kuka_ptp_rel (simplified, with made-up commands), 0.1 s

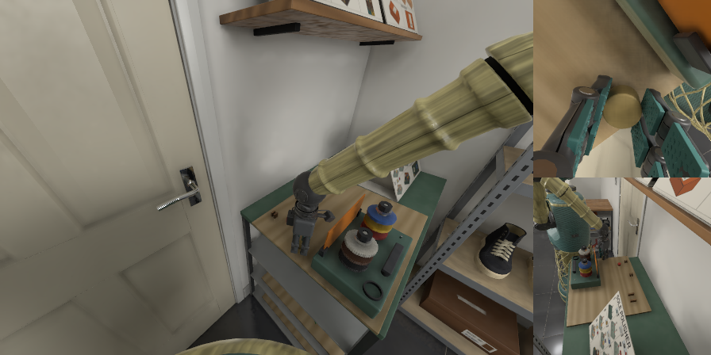R joints 142 -2 50 121 -44 -40 152, 490 151 57, 1 1 -100, -95 -31 -1, 32. Torso joints 493. Camera 126 48 561, 70 45 -56, 54 -84 0

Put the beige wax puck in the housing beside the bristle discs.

PTP_REL {A1 0.89, A2 1.65, A3 1.58, A4 -0.41, A5 0.92, A6 -2.70, A7 -0.57}
GRIP(0.3)
